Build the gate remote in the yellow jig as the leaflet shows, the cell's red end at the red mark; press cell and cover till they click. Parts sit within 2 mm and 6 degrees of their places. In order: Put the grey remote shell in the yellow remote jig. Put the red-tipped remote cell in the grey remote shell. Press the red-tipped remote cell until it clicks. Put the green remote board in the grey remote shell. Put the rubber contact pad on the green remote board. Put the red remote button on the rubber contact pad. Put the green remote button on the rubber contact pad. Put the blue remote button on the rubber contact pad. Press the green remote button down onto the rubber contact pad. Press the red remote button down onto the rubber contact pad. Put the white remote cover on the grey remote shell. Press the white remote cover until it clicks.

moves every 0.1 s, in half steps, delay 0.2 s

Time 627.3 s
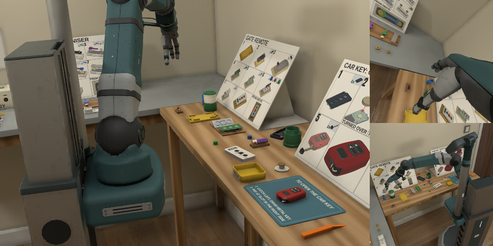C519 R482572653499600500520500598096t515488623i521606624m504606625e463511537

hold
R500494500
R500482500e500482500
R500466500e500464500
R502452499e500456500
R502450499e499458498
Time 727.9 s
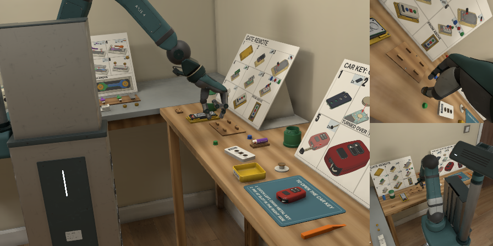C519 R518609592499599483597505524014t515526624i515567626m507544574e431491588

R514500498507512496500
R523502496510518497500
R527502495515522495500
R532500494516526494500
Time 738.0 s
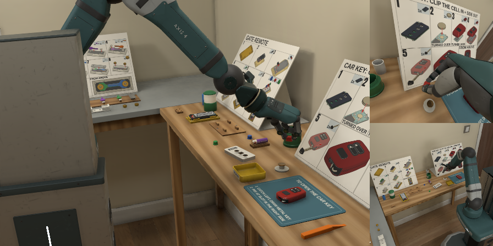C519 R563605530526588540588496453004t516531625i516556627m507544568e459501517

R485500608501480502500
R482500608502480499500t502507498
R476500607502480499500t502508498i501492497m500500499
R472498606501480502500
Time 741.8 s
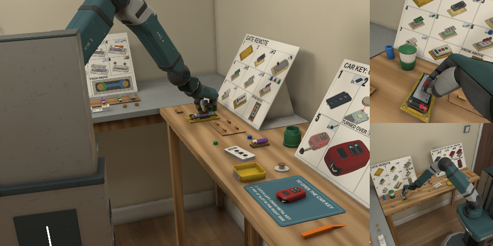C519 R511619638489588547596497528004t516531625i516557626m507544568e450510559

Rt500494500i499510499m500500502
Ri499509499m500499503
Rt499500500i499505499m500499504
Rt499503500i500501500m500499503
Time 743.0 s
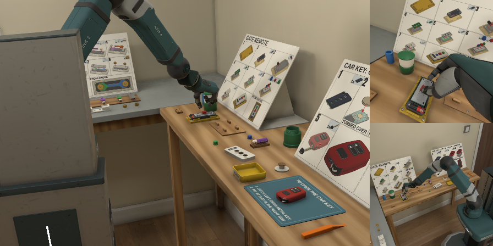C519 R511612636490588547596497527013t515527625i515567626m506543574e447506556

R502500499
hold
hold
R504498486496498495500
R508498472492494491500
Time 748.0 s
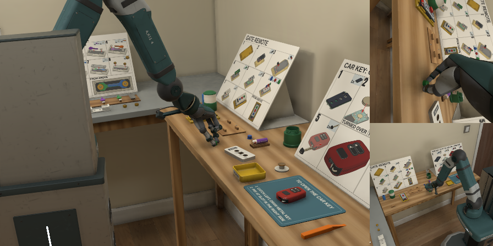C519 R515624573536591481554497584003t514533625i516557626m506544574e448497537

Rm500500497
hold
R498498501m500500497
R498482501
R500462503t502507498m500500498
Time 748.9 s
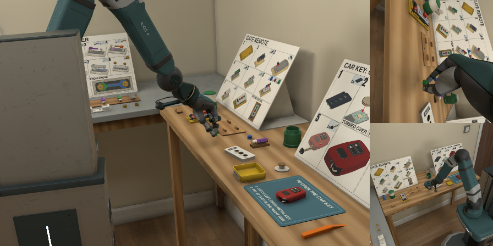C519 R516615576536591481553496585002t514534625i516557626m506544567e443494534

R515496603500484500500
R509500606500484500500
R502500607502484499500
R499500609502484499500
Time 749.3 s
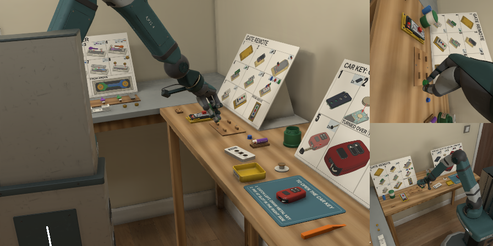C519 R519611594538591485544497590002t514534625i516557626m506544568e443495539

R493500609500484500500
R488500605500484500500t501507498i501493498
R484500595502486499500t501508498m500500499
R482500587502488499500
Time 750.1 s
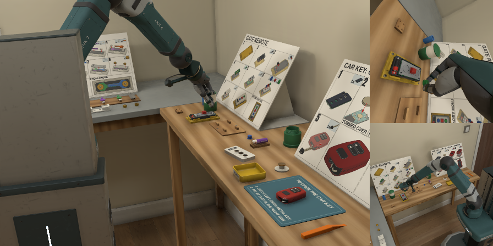C519 R516612637540591494523497597002t514534625i516558626m506544567e447508559

R495526515
R497522505
R498514501
hold
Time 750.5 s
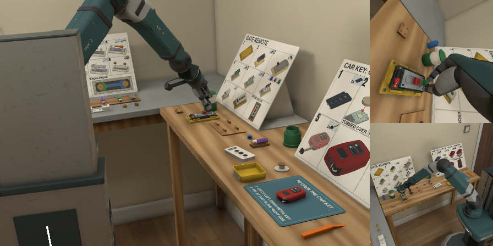C519 R515617641540592494521497598002t514534625i516557626m506544568e448511562

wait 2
R500502500
R499506498
R497506500
R498504501
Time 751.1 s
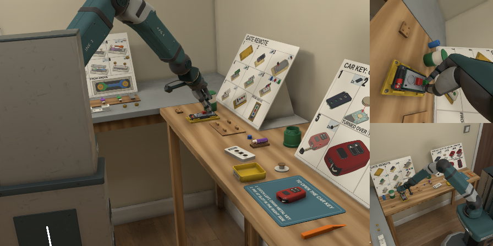C519 R515618641540592495521497598002t514534625i516558626m506544568e449512563

hold
R500502500
hold
hold
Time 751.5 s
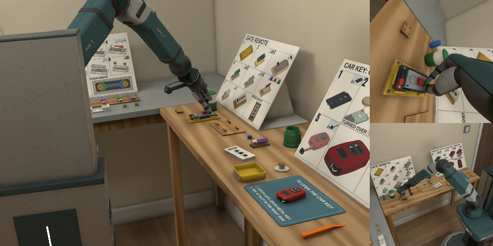C519 R514619641540592495521496598002t514534625i516557626m506544568e449512563

Rt501503499i500497499
Rt501500500i500499500
Rt500498500i500502500
Rt500496500i500504500
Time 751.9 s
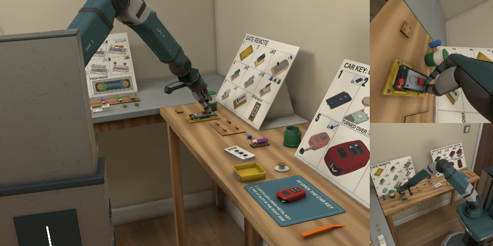C519 R514619641540592495521496598002t514534625i516558626m506544568e449512563

Rt500493499i499508499m500500502
Rt501495499
Rt501498500i499504500m500500502
Rt501501500m500500502
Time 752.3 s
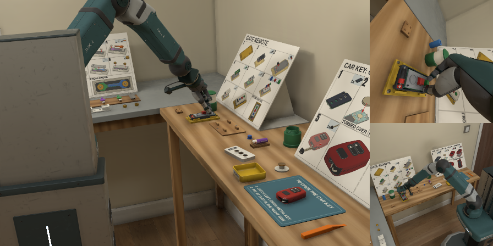C519 R514619641540592495521497598010t514529625i516562625m506544569e449512563

R500494500m500500502
R500480500m500500502
R500468500t501498500i500502500m500500502
R502458499t500498500m500500502
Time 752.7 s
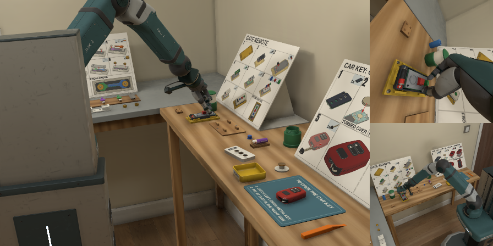C519 R514618641540592495521497598012t515528624i515566626m506544571e448511562

R507460499m500500502
R516470497500502500500t500499500m500500502
R516484497
R509492498
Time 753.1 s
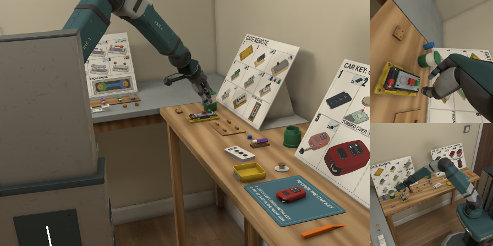C519 R515610641540591495521496598014t515527624i515567626m506544573e447509560

hold
hold
hold
R511502485500504500500
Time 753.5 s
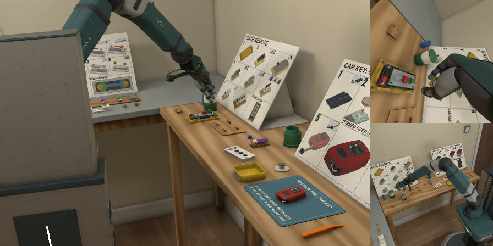C519 R517608640540591494522497597014t515526624i515568626m506544574e447508559

R523502465500508500500
R534500447500510500500
R542502435500512500500
R546504421500516500500
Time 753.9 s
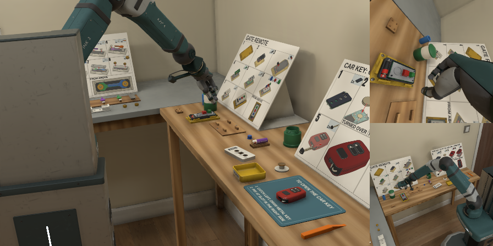C519 R522608633540592492527497596015t515526624i515568626m506544574e448507557

R548504411500518500500
R548502406500518500500
R546504403499518498500
R542504401499518498500
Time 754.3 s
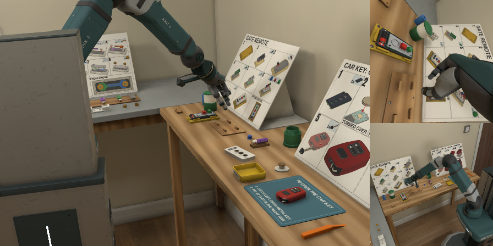C519 R530609618538592488538496593015t515526624i515568626m506544574e450505552

R538504399500518500500
R533504400500518500500
R530502406499516498500
R523506417498514501500
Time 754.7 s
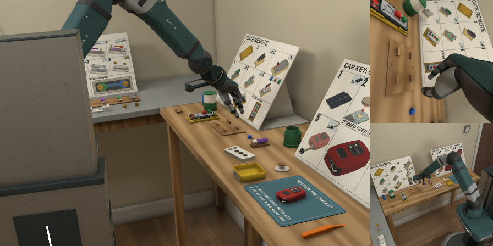C519 R538610596537591483550496587015t515526624i515568626m506544574e453503544

R517508430498512501500
R512516453500508500500
R506522474500504500500
R504516489500502500500
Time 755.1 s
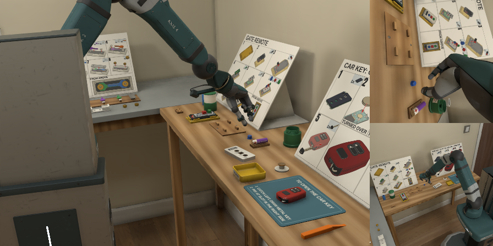C519 R542612580535591479558496581015t515526624i515568626m506544574e454501538

R502506496
hold
hold
R501510507500498500500
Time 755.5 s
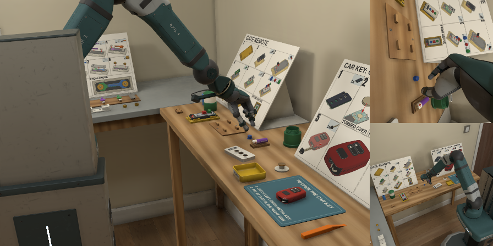C519 R543615578535591479560496580015t515526624i515568626m506544574e456502537

R500520516
R502526517500496500500
R502526514
R501524507
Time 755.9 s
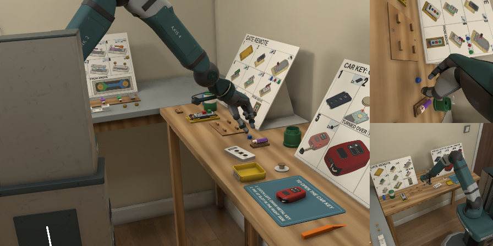C519 R543618580535591479558496581015t515526624i515568626m506544574e458505539

R500522503
R498518501
R500512500
R500506500
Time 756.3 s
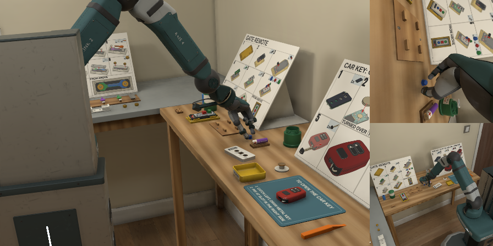C519 R543623581535591479558496581015t515526624i515568626m506544574e460507541

R500502500
Rt500505500i500494500
hold
Rt500505500i500493500
Rt501505500i501493500
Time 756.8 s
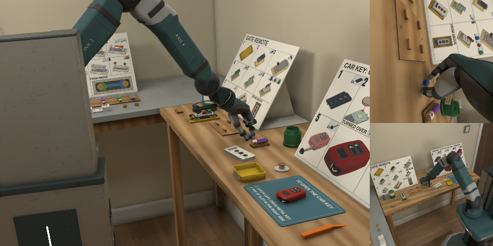C519 R543624581535591479558496581012t515528624i515565626m506544574e461508541

Rt501505500i501493500
Rt501505500i501493500
Rt501502499i500497499
Rt501506498i501494497m500500498
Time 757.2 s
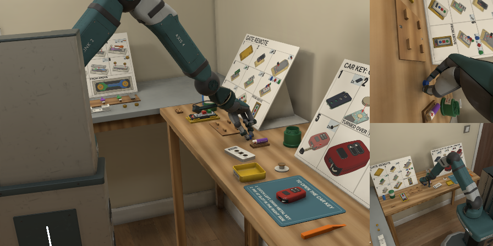C519 R543624581535591479558496581005t514532625i516559626m506544574e461508541

Ri501494497m500500497
Ri501494498
Rm500500497
Rm500500497
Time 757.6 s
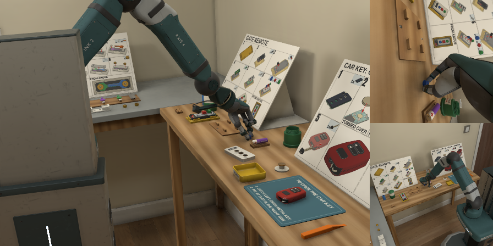C519 R543624581535591479558496581003t514532624i516557625m506544572e461508541

Rm500500497
R500498500
R500484500
R498466501
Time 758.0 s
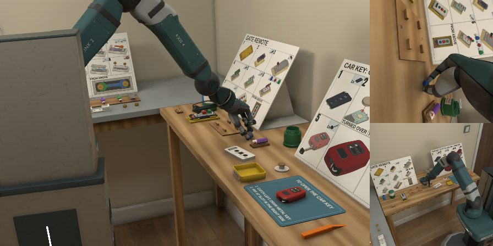C519 R543624581535591479558496581003t515532624i516557626m506544569e461508541

R497450508500498500500
R492442518500496500500
R481456543500490500500
R468476570500486500500
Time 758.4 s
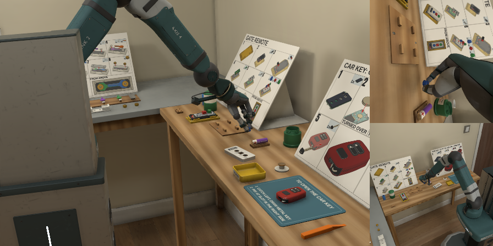C519 R542614583535591480557496582003t515532624i516557626m506544568e455503539

R461492584500484500500
R455498586500482500500
R449500585500482500500
R447500585500482500500
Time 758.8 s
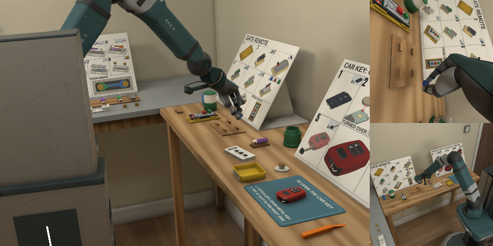C519 R535611600538591484546496589003t515532624i516557626m506544568e451502544

R443500584500482500500
R440500580500482500500
R440500575501484502500
R442500571501484502500
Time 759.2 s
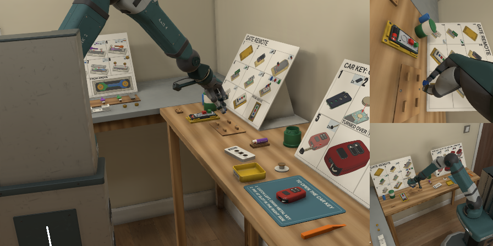C519 R524611615539591488535497594003t515532624i516557626m506544568e449503549

R443500565500484500500
R446500557500486500500
R451504547501488502500
R459510538501490502500
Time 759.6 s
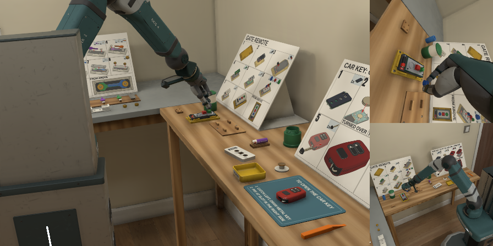C519 R512611630540591493524497597003t515532624i516557626m506544568e445504554

R471520528
R482526518502496499500
R491524508
R496522501
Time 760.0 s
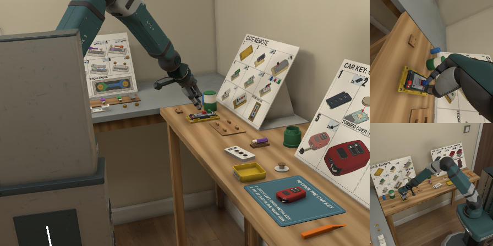C519 R505615638541591496517496598003t515532624i516557626m506544568e443506559

R498512501
hold
hold
hold
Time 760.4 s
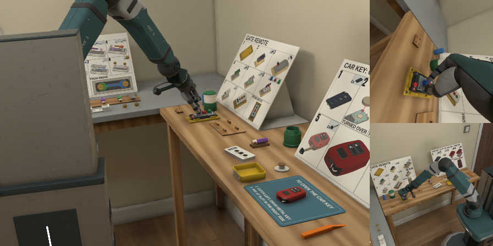C519 R504618638541591497517496598003t515532624i516557626m506544568e444507561

R500504500
R500506500498500501500
R500506500
R500506500
hold
